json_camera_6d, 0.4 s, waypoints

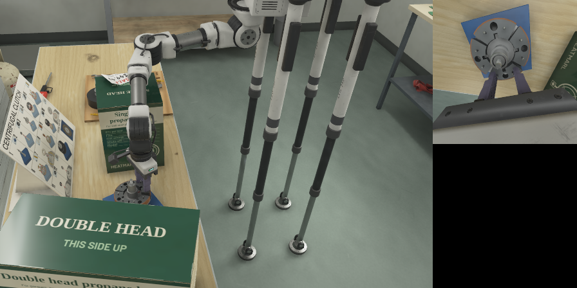R -235 127 1292, -7 76 64, -62 -54 57, 36. Base. Camera 1035, 6 -77 -64
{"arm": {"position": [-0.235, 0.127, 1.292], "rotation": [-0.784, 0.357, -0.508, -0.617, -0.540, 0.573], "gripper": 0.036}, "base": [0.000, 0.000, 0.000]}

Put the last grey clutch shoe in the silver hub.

{"arm": {"position": [-0.234, 0.128, 1.293], "rotation": [-0.784, 0.356, -0.508, -0.617, -0.539, 0.573], "gripper": 0.025}, "base": [0.000, 0.000, 0.000]}
